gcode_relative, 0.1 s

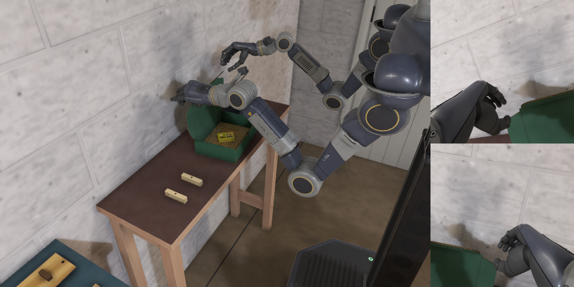R 641 -197 251, 52 42 -74, 85 -20 49, 22, tips 15 28 124, 21 65 125, 4 65 125, -12 66 122, -28 68 109. L 642 102 246, 54 -35 -76, -84 -15 -52, 25, tips 15 -27 124, 21 -67 125, 4 -68 125, -12 -68 122, -28 -101 104. Base. Camera 147 944 767, 36 -73 -58, -91 -42 -4

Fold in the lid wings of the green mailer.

T1 G91 G1 X2.3 Y1.9 Z-0.2 A0.0 B0.0 C0.0 S22.3
T2 G91 G1 X2.8 Y0.0 Z1.6 A-1.4 B0.4 C-0.4 S17.0
T2 M100 (thumb) -1.0 12.1 3.8
T2 M100 (index) 0.0 -6.4 1.8
T2 M100 (middle) 0.0 -1.7 1.0
T2 M100 (little) -1.1 -11.4 -3.6
